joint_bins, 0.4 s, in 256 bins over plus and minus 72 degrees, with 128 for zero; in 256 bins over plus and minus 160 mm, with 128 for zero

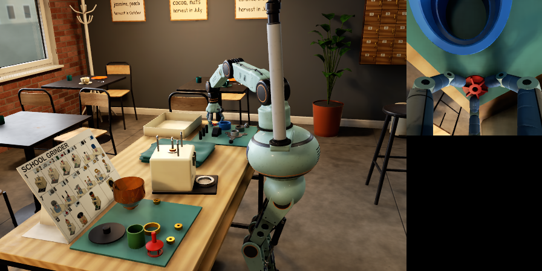R joints 49 73 47 4 57 -74, 428 -524 9, -1 0 -100, 92 39 -1, 37, tips 0 -25 134, 23 15 133, -24 14 133. Torso joints 313. Base. Camera -234 1685 738, 30 -90 -33, -95 -31 -3

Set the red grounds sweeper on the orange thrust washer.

128 127 129 128 128 128 40 128 131 125 125 126 125 131 126 125 128 128 128 128
